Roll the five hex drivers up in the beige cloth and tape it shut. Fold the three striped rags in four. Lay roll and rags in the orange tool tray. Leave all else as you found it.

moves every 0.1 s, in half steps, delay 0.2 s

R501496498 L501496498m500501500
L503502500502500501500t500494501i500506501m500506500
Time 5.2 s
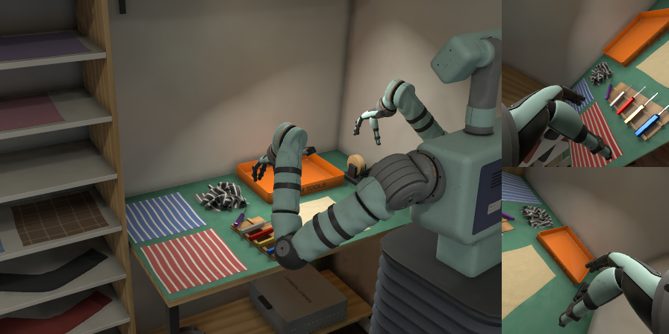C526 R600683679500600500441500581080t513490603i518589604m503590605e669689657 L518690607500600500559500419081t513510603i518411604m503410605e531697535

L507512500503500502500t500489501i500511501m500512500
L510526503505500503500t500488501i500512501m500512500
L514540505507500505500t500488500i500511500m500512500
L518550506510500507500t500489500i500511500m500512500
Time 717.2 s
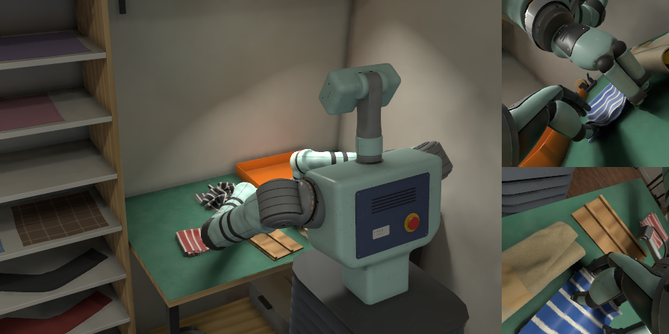C526 R549749660536589528430546445029t513519604i518561605m504560605e621699665 L537749676542584533434554448028t512480604i518439606m503440605e483716581

Lt500504500
Lt500505501
R500494497 L500496497
L500494497
R500494500 L500494497
R500494500 Lt501504500
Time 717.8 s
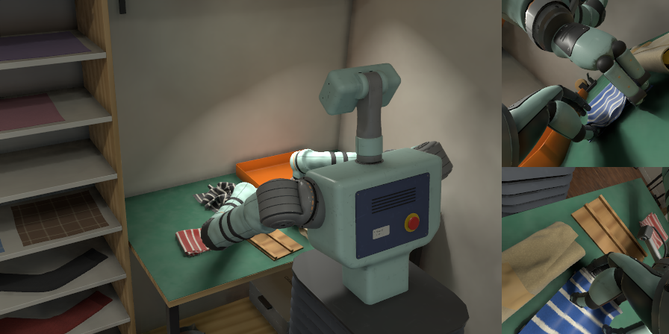C526 R549749659536589528430546445030t513518605i518561605m504560605e620699665 L537749676542584533434554448029t513481604i518439606m503439605e483716581

R500494497 L500494497
hold
R498494496 L500494497t500501500
R496494495 L498494496t499498500
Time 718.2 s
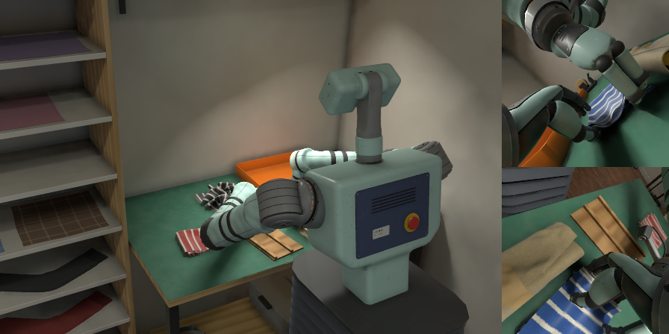C526 R549748659536589528430546445030t513518605i518561605m504560605e620699665 L537748676542584533434554448033t513485605i518439606m503439605e482716581

R495496494 L495494494t499497500
R491496491 L491494489
R489494487 L489494487t500498500
R489494487 L488494489
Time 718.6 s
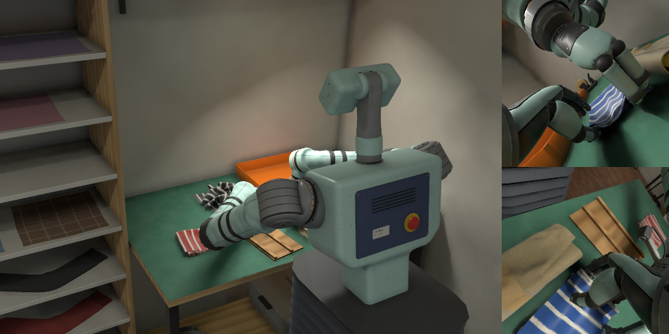C526 R548748659536589528430546445030t513518605i518561605m504560605e619698665 L536748675542584533434554448031t513483605i518439606m503439605e481716580

R490488490 L490488490
R491474491 L493474490e481486496
R493462490 L493462490
R491458491 L494456491
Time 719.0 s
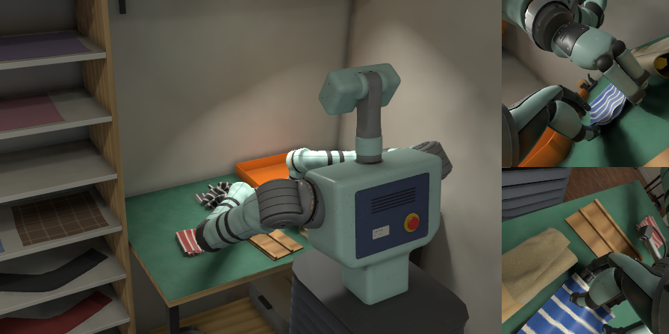C526 R545746657536589528430546445030t513518605i518561605m504560605e616697666 L533746673542584533434554448030t513482605i518440606m503439605e478714578

R493456493 L493454493
R493454493 L493454493
R495464494 L495466494
L498484496
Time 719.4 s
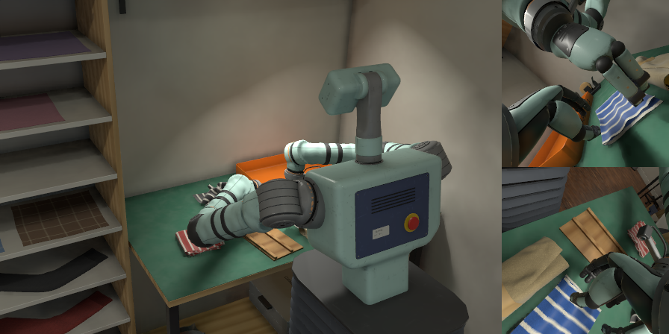C526 R543737655536589528430546445030t513518605i518561605m504560605e614691668 L531737671542584533434554448030t513482605i518440606m503439605e473709577

hold
L501496498
hold
hold
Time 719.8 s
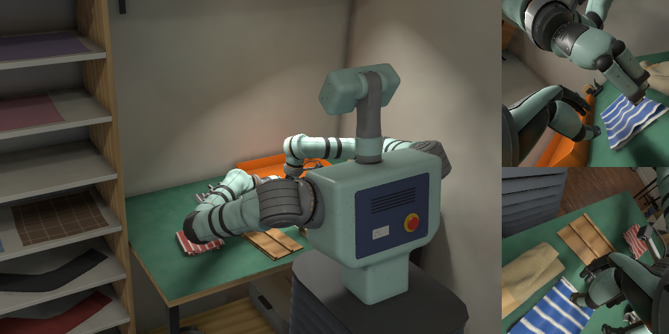C526 R543734655536589528430546445030t513518605i518561605m504560605e613689668 L531734671542584533434554448030t513482605i518440606m503439605e472709577

hold
R503496500
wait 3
R503494500499504502500t500495500i500505500m500506500 L497494498499496502500t500505500i500495500m500495500
R502492501498508503500t500489500i500511500m500511500e508510499 L491490496498492503500t500511500i500489500m500489500
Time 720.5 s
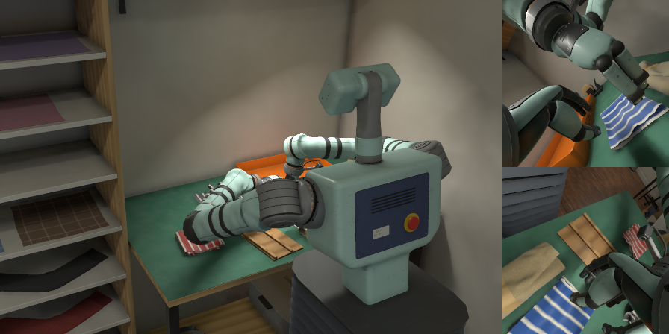C526 R543734655536589528430546445030t513518605i518561605m504560605e613689668 L531734671542584533434554448030t513482605i518440606m503439605e472709577

R502488504495516507500 L483484493497488505500
R504484505496522509500 L477480491494484508500
R505482506496524509500 L473480490491482509500
R507480507496526509500 L471478492491480509500
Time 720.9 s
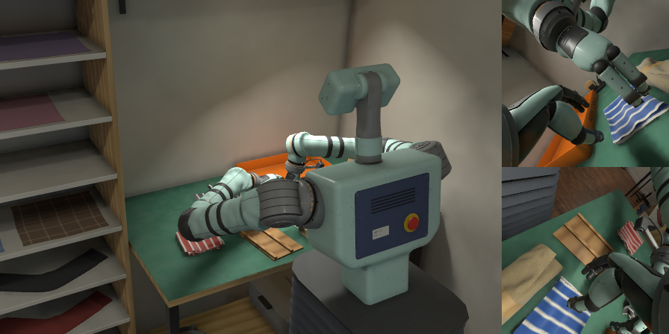C526 R543732656535591522422541452050t513508605i518571605m503571605e617690669 L527732670536587534437550440050t513492605i518429606m503429605e467703575

R507480507495526511500 L471478492491478509500e472450495
R506482509495526511500 L470478491490478507500e476456495
R504482508496526512500 L470478491490480507500
R504482508497526510500 L471480492491480506500
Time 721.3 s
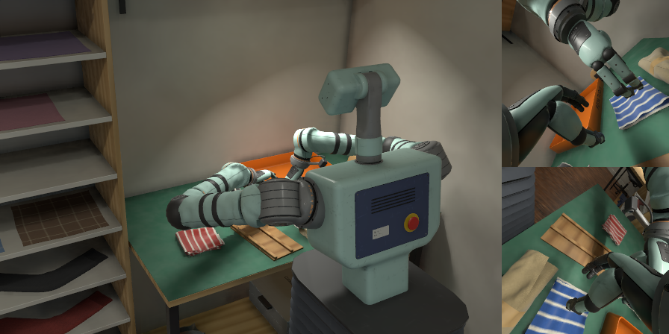C526 R544728657531595511411533467051t513507605i518571605m503571605e622689669 L519728668525591533445541427051t513493605i518429606m503429605e460693574

R503484510497526510500 L470482494491478506500
R499488512497526510500 L469486492491478506500
R495492514497526510500 L469490492492478504500
R493494517500528510500 L469494492492476504500
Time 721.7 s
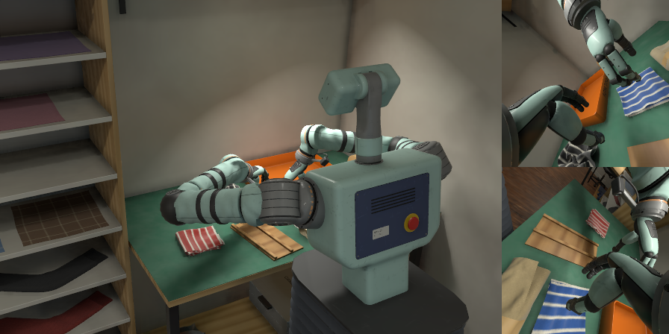C526 R544726660524597504404524486051t513507605i518571605m503571605e627689669 L512725667516594530456534417052t513493605i518429606m503429605e457690571

R490494517500528510500 L469496492492476504500
R491496516500526510500 L469498492492476504500
R491496516502526511500 L467498494493476503500
R491494516502526511500 L467496494492478501500
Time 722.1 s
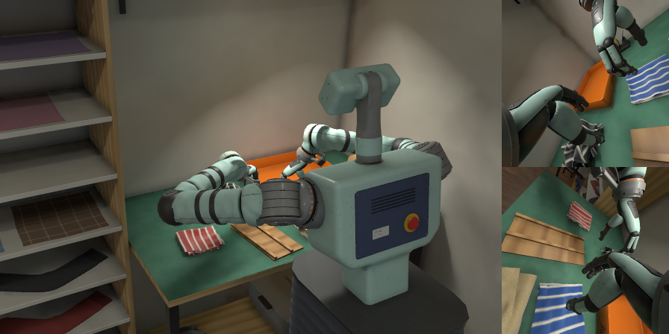C526 R542725664517599499402517506051t513507605i518572605m503571605e629691669 L504724666508596526472527408052t513493605i518429606m503429605e456689569

R490496517503526510500e500516493 L469496492492478501500
R490496517503528510500 L469498492493476503500
R491496516503528510500 L467498491492476501500
R491496516505526511500 L466496493492476501500
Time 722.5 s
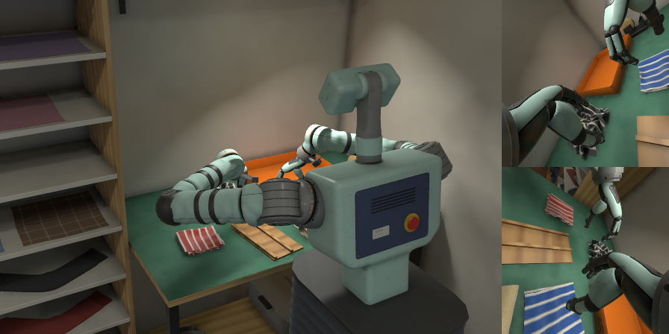C526 R539725668509600498404509527051t513507605i518572605m503571605e630693668 L497724664503598522488522403052t513493605i518429606m503429605e456688568

R490496515505526511500 L467496494492478501500
R488496516504526508500 L469498495492478501500
R484500516505528506500 L472502495493478500500
R480502515504528505500 L473506496496478499500
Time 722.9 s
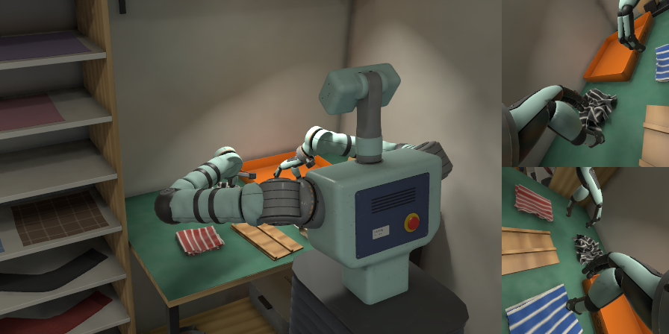C526 R536725672502600499411502546051t513507605i518572605m503571605e629695667 L489725663499599515506515401052t513493605i518429606m503429605e455686568

R476504517502528504500 L475508497496478499500
R474506516503528502500 L477508498494480501500
R473504518503528502500 L478508499494480501500
R475504519503528502500 L477510498496478499500
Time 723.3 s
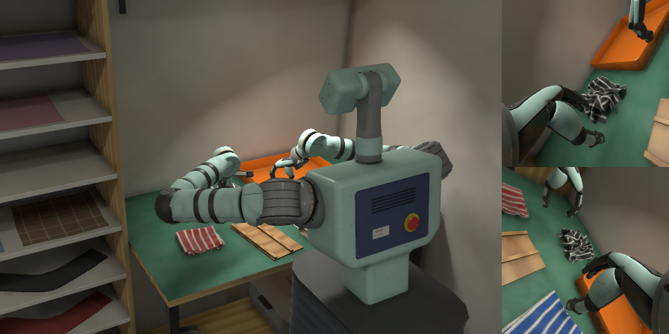C526 R531726676499600501423499564051t513507605i518572605m503571605e623696667 L483727663498599511522511403052t513493605i518429606m503429605e455687568

R476506517503528502500 L477510498497478500500
R474506516503528502500 L478510497497480500500
R474504516503526502500 L480510498496482499500
R475504514503524502500 L481508499497482498500
